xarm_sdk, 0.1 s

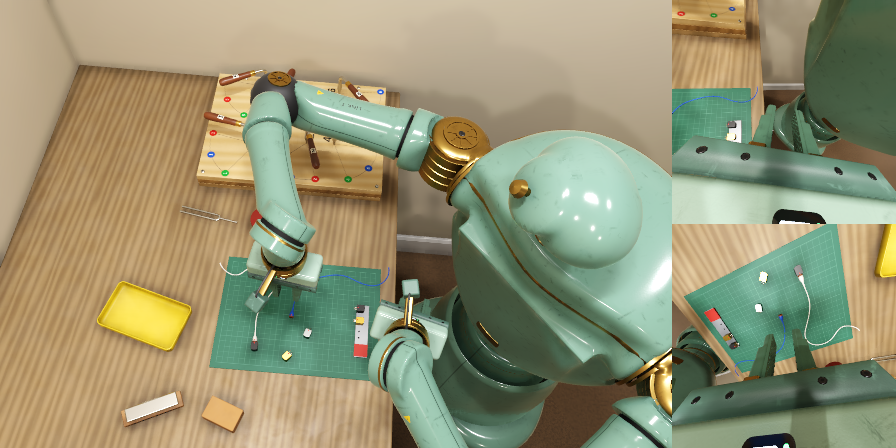R 465 -244 110, 1 2 -100, 65 -76 0, 24. L 299 -99 113, -62 -42 -67, -56 83 0, 24. Camera 655 87 1034, -32 -37 -87, -81 59 5
right.set_servo_cartesian([464.7, -244.4, 110.3, -179.8, -1.3, 40.9])
right.set_gripper_position(186)
left.set_servo_cartesian([299.0, -99.3, 112.5, 179.6, -48.2, -145.5])
left.set_gripper_position(187)

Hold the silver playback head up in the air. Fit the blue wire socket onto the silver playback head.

right.set_servo_cartesian([463.9, -244.4, 91.7, -179.7, -1.2, 40.9])
left.set_servo_cartesian([298.2, -99.3, 94.0, 179.5, -48.3, -145.4])
